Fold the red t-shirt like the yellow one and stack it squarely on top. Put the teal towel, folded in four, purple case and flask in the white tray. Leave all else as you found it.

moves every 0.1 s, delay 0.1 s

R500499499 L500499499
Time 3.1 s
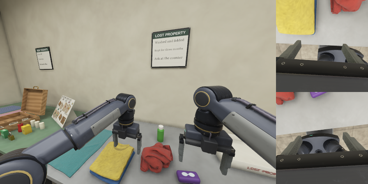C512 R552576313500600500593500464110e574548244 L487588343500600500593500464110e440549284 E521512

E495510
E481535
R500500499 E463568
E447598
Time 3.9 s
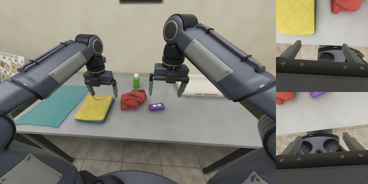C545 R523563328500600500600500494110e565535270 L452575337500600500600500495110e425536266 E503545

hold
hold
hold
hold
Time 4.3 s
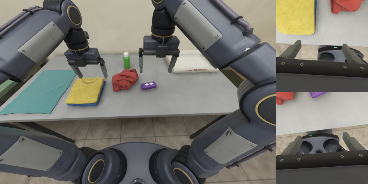C550 R518561330500600500600500499110e563533274 L446573336500600500600500500110e423534264 E500550

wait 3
R500496499e500497500 L500497499e500497500
R500491499e500492500 L500491499e500492500
R500486499e500486500 L500485499e500486500
R501481499e500481500 L501481499e500481500
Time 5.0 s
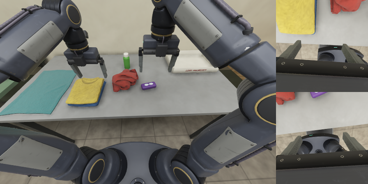C550 R518561330500600500600500499110e563533274 L446573336500600500600500500110e424534264 E500550

R501476499e500479501 L501477499e500479501
R500472499e498478502 L501472499e501478502
R500473499e498478501 L500473499e501478501
R500477499e499478500 L500477499e500478500
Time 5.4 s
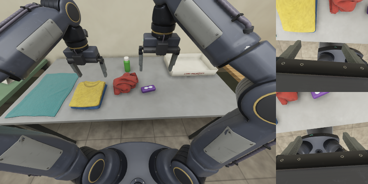C550 R518559330500600500600500499110e562533275 L446571336500600500600500500110e424534264 E500550

R500478499e501478500 L500478499e500478500
R500479499e501478500 L500478499e500478500
R501478499e500478500 L501477499e500478500
R501477498e500478500 L500477499e500478500
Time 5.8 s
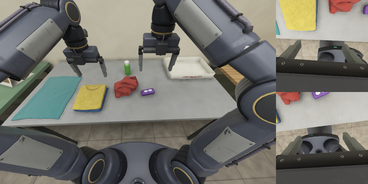C550 R518559330500600500600500499110e562534275 L446572336500600500600500500110e424534264 E500550

R501477498e500479500 L500477499e500479500
R501479499e500479500 L500479499e500479500
R500479499e500479500 L501479499e500479500
R500478499e500478500 L501478499e500478500
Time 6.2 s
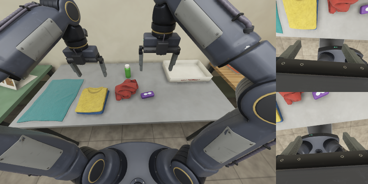C550 R518559330500600500600500499110e562533275 L446572336500600500600500500110e424534264 E500550

R500478499e500478500 L501478498e500478500
R500478499e500479500 L500478498e500479500
R500479499e500479500 L500478499e500479500
R500478499e500479500 L500478499e500479501
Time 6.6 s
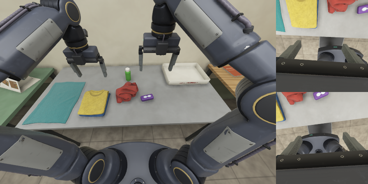C550 R518559330500600500600500499110e562533275 L446572336500600500600500500110e424534264 E500550

R501478499e500479500 L500478499e500479500
R501479498e500479500 L500479499e500479500
R501481498e501479499 L501480499e500479500
R500484499e502479498 L501484499e499479499
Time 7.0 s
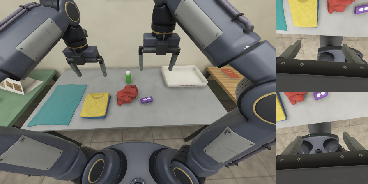C550 R518559330500600500600500499110e562533274 L446572336500600500600500500110e424534264 E500550

R500490499e502485499 L501491499e499485499
L500496499
hold
hold
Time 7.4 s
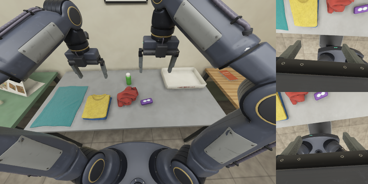C550 R518561330500600500600500499110e563533274 L446574336500600500600500500110e423534263 E500550

hold
hold
B501499500
B507492500
L501499499 B517481500
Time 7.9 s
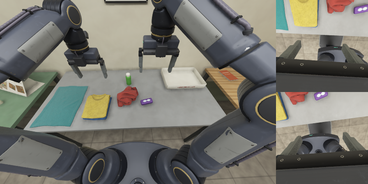C550 R518561330500600500600500499110e564533275 L446573336500600500600500500110e424535264 E500550

B527470500
B534463500
B535462501
B531466501
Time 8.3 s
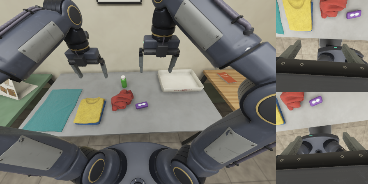C550 R519561330500600500600500499110e562533274 L446573336500600500600500500110e423534263 E500550

B523474500
B512487500
hold
hold
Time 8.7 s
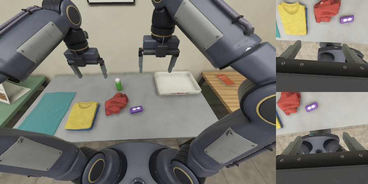C550 R518561330500600500600500499110e562533273 L446573335500600500600500500110e423534262 E500550

hold
hold
hold
hold
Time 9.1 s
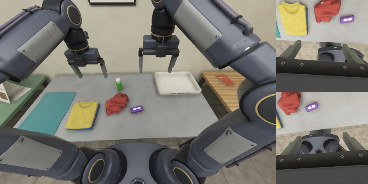C550 R518561330500600500600500499110e563533274 L446573336500600500600500500110e423534263 E500550

hold
R499504499500502500500
R498509501501504500497
R496518503501508499500
